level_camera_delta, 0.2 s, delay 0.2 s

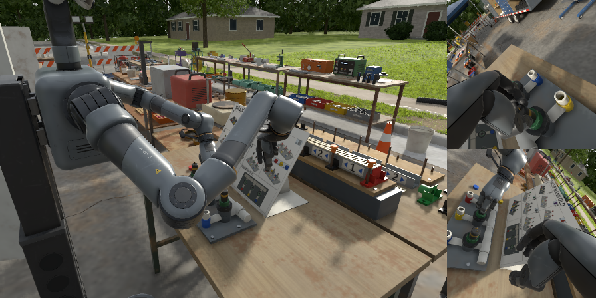R 132 387 797, 0 100 0, -12 0 99, 37, tips 16 20 123, 26 74 124, 6 74 125, -13 40 66. L -67 529 971, 0 100 0, -33 0 94, 17, tips 19 -30 123, 25 -62 124, 6 -65 124, -14 -42 56. Base. Camera 665, 0 39 92, 100 0 0

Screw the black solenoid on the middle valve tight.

R502501501500500500501t499500500i500500501m500500500r500500500 L505500504500545500485t500472489i499514495m500514494r500500500 B500500500
